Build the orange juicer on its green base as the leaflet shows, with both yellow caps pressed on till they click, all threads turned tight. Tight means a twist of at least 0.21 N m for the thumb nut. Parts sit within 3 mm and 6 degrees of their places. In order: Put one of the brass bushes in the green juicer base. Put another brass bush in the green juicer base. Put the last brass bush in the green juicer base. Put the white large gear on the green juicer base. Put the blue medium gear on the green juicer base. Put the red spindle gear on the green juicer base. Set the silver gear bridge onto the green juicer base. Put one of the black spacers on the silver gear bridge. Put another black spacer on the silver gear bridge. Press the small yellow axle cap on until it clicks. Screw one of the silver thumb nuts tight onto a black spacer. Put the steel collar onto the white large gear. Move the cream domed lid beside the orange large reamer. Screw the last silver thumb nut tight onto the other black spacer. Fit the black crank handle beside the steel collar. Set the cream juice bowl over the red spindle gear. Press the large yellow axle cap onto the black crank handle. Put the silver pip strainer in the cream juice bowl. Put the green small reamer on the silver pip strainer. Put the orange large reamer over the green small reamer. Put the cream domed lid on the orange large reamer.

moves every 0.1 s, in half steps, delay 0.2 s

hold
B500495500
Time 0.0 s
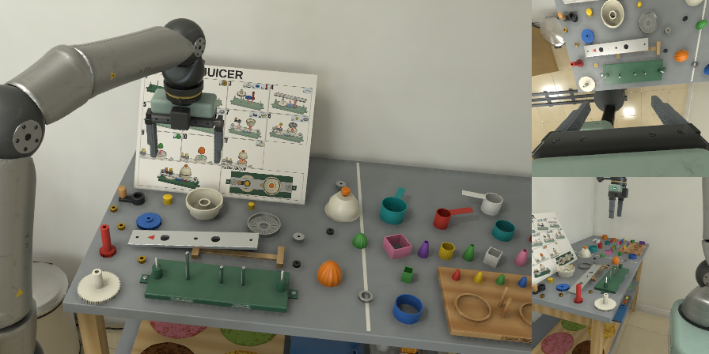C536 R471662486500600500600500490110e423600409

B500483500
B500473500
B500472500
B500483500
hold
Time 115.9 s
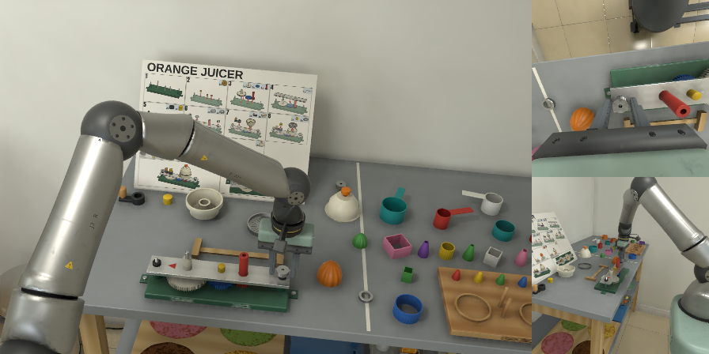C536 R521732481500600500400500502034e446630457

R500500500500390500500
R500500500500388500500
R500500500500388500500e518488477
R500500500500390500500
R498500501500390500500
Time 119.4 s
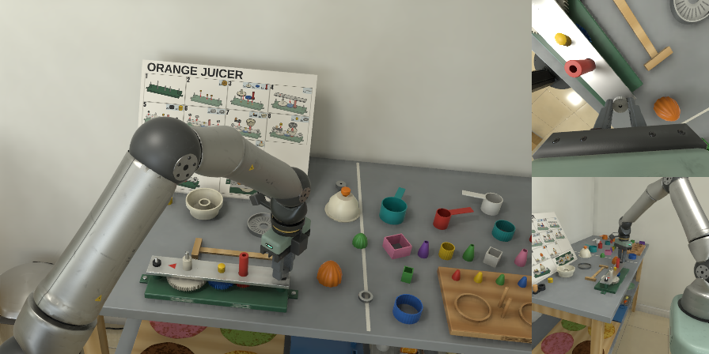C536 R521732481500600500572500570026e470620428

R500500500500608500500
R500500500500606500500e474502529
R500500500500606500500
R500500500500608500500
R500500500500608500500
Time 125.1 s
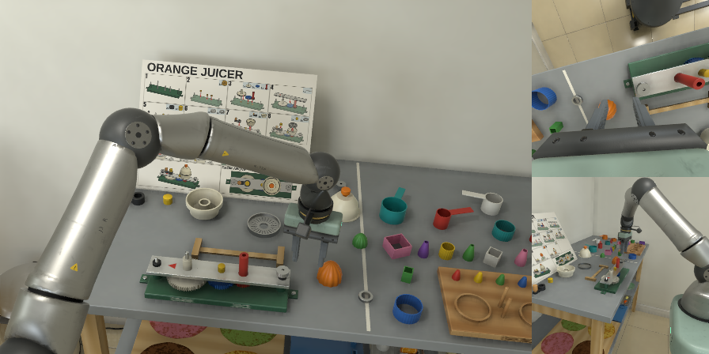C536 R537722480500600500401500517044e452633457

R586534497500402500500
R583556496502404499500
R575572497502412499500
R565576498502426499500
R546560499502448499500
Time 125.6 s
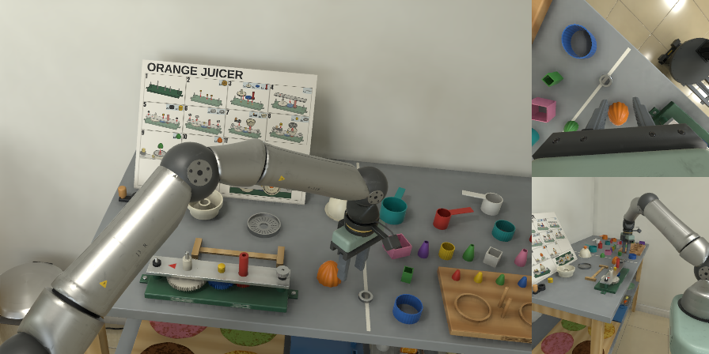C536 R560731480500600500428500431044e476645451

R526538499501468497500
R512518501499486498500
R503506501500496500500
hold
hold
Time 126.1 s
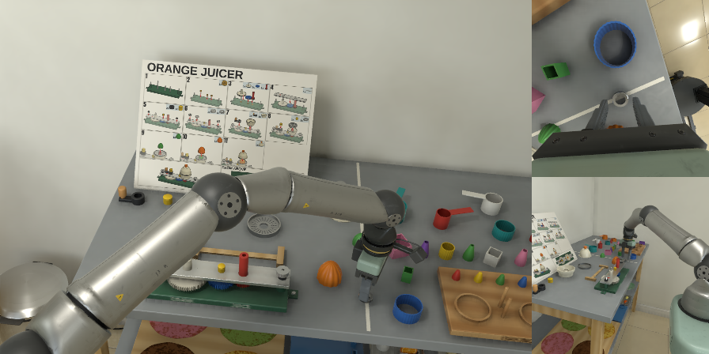C536 R569743480500600500457500410044e488658448

hold
hold
R500510500
R500520500
R500522500
R500516500
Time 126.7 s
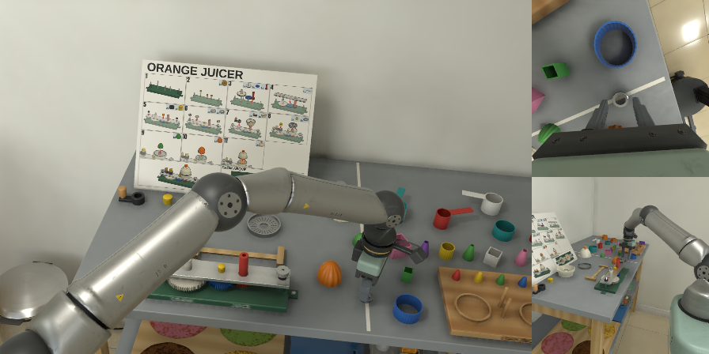C536 R569743480500600500457500410044e488658448

R500510500
hold
hold
R500500500500500500477
hold
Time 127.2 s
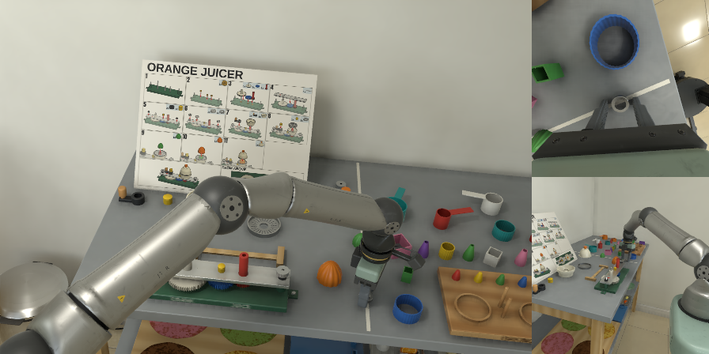C536 R569747479500600500457500410044e489660449

hold
hold
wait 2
R500488500
R498474501
R489450500500496500500
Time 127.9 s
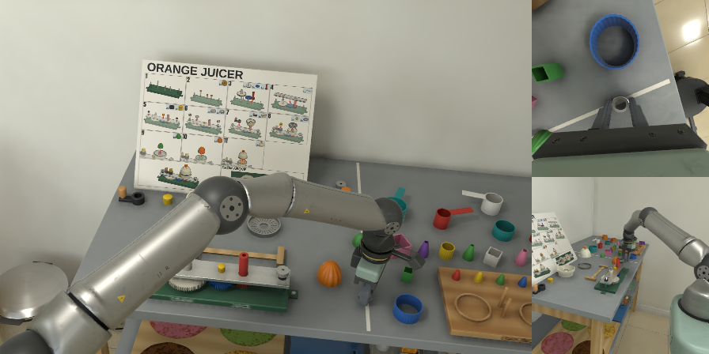C536 R569747479500600500457500410031e489660449

R477432502500492500500
R453420503500482500500
R430418505498474501500e434416503
R407418506498466501500e417408500
R392424508498460501500
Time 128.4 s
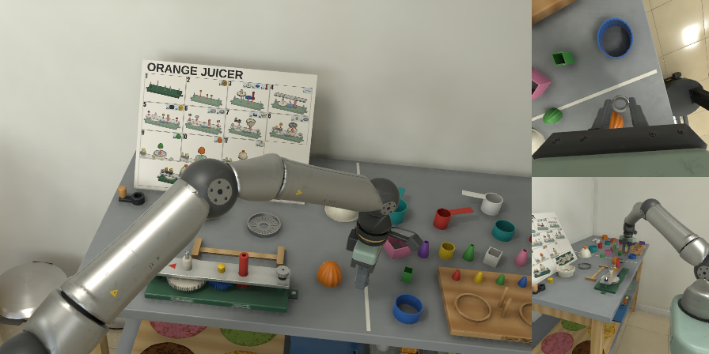C536 R564733480500600501464501407031e482648448

R388444508498456501500
R386464509498456501500
R384484510499456503500
R384496510501456502500
R386500509500458500500
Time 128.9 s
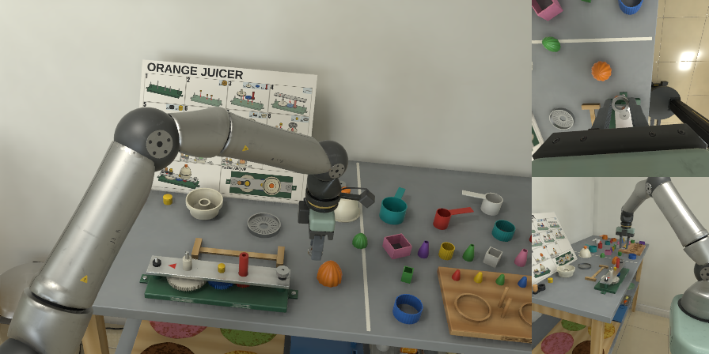C536 R535715482501600500501500400031e459624444

R384500510498458501500
R386500509498456501500
R388500508500456500500
R388498508500458500500
R390500509498460501500
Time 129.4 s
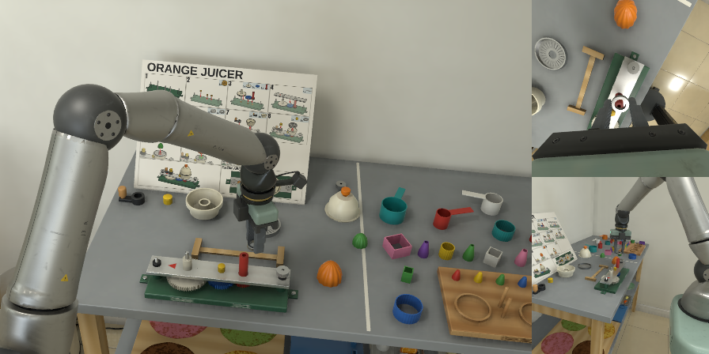C536 R503715484501600500541500409031e442611434

R401508509499462503500
R417516506501468502500
R443522504500478500500
R466522502500488500500
R484516503
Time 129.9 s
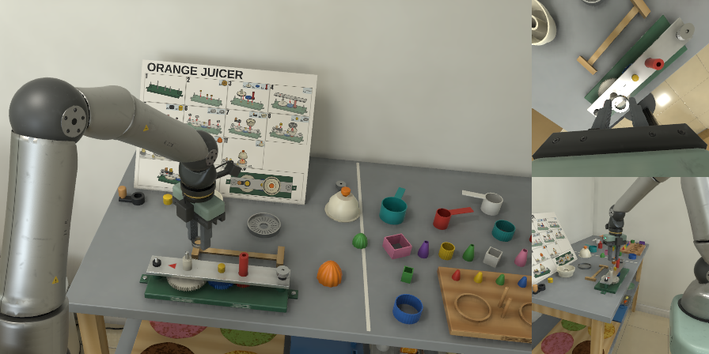C536 R474716486500600500572500430031e432605426

hold
R500500500500500500500
hold
R500502500502500499500
R499514498514500487500
R498526496525500478500
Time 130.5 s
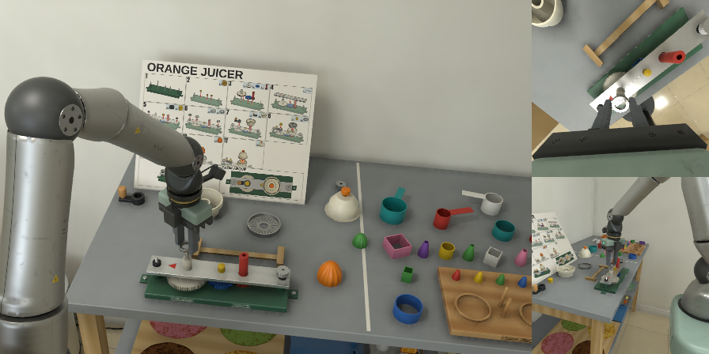C536 R470720486500600500576500435031e431605426

R497528497519500483500
R499526498
R500518500
R500510500
R502504504
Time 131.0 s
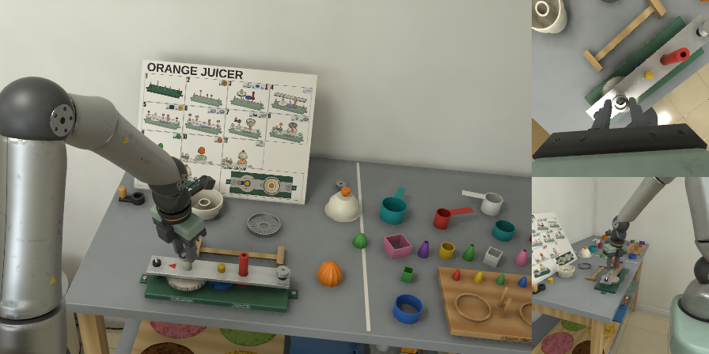C536 R469726486512598513576500435031e429604424

R504502505
R504502505
R503504503497498503500
R503504503492500508500
R503506503489500509500
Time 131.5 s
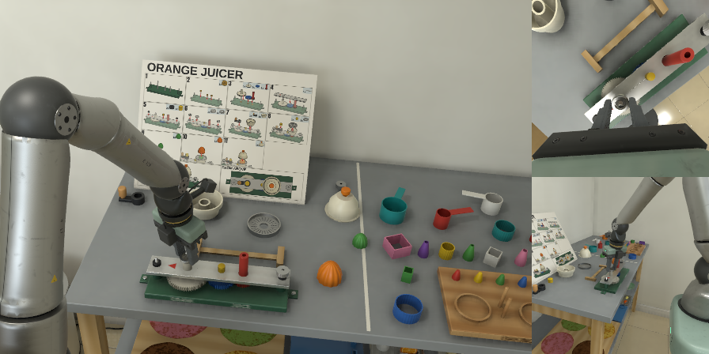C536 R470727486511599513576500434031e429605426

R501506502489500509500
R501506502491500509500
R500508500492500508500
R500510500493500505500
R500516500
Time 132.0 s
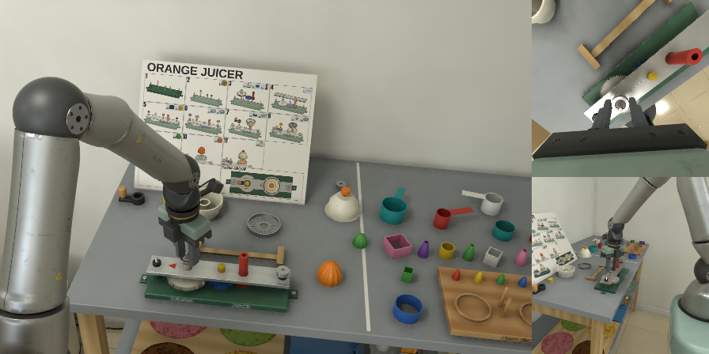C536 R470729486503600503576500435031e432607431

R500520500
R500520500
R500516500
hold
hold
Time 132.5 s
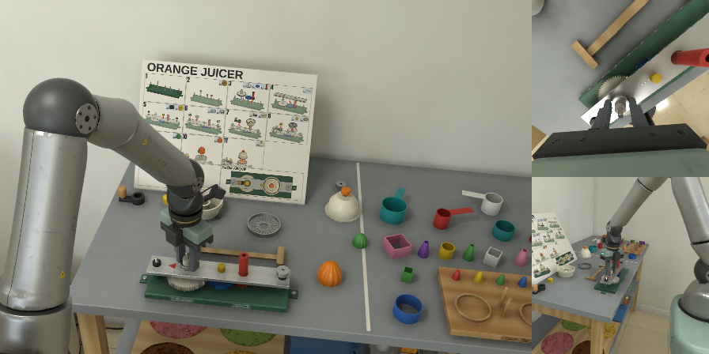C536 R470733486500600500576499435031e434610435

R500500500500500500510
hold
hold
hold
hold
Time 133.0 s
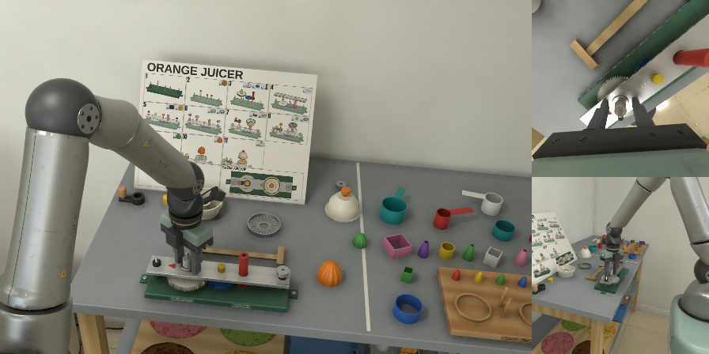C536 R470734486500600500576500435041e434610435

R500488500
R499474498
R500460500
R501452502
R508462508502500499500
R519480513504500498495
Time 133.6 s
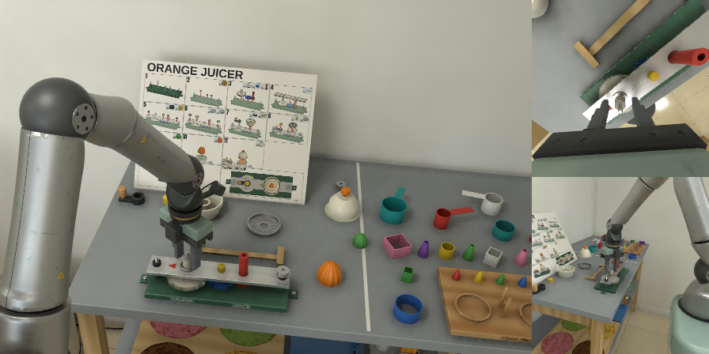C536 R470729486500600500576500435041e433608432

R541494528507500495500
R561498543509500491500
R580500557512500488500
R593500566516500486500
R597500571516500486500
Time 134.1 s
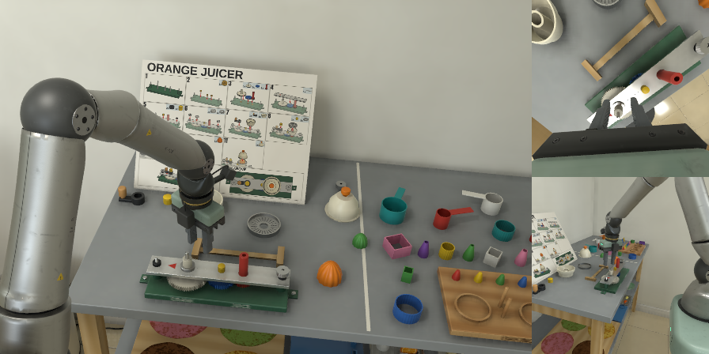C536 R478723493504600505576500435036e434608432

R597500571518500486500
R597498571518500486500
R599498570517500484500
R600498572517500484500
R600498572518500486500
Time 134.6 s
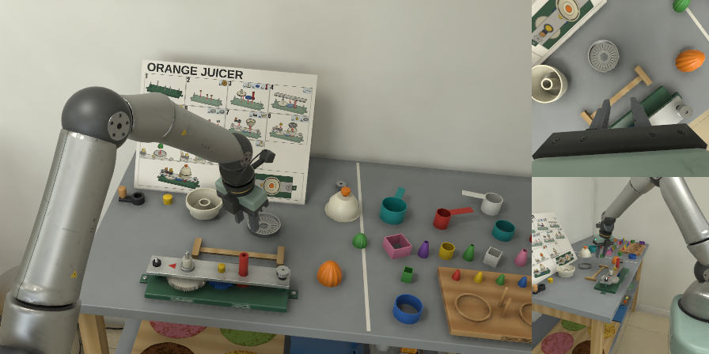C536 R505723512517597519576500435036e445617443

R600498572518500486500
R597498571518500486500
R597496571520500485500
R599496570519500483500
R598498573517500484500
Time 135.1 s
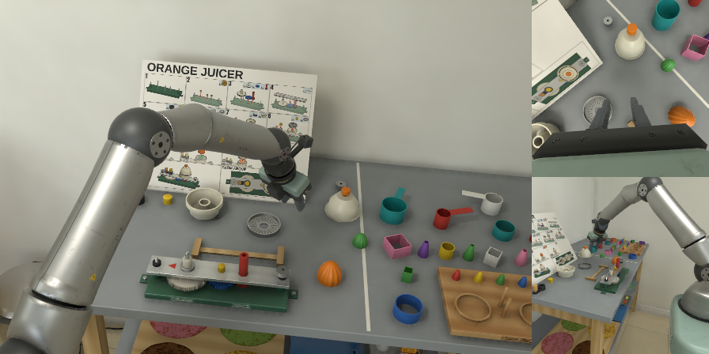C536 R532722532529590534576500435036e458632452

R595498572518500486500
R587504562516500486500
R571512552514500487500
R549520537511500491500
R531522521
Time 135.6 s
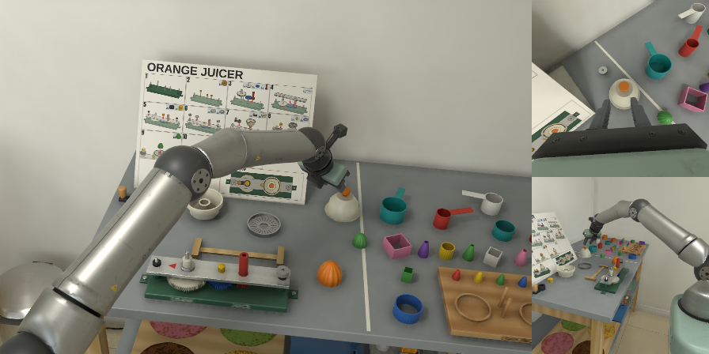C536 R558722550540579546576500435036e473655460

R514514511504500498500
R504506505
hold
hold
R501512502
